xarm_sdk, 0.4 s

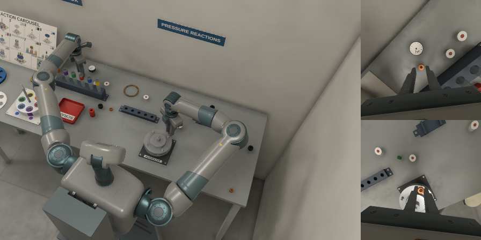R 524 -43 125, -1 1 -100, -45 -89 0, 21. L 680 651 38, 0 0 -100, -44 -90 0, 32. Base. Camera -333 -439 1623, 52 21 -83, 46 -89 6
right.set_servo_cartesian([523.9, -43.4, 124.8, -179.9, 0.5, -26.8])
right.set_gripper_position(138)
left.set_servo_cartesian([680.4, 651.2, 38.2, 179.9, 0.0, -26.3])
left.set_gripper_position(216)
base.move(0.0, 0.0, 0.0)

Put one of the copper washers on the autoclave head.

right.set_servo_cartesian([524.5, -44.7, 124.0, -179.8, 0.6, -26.8])
right.set_gripper_position(79)
left.set_servo_cartesian([680.5, 648.5, 38.5, 179.9, 0.0, -26.3])
base.move(0.0, -0.1, 0.0)
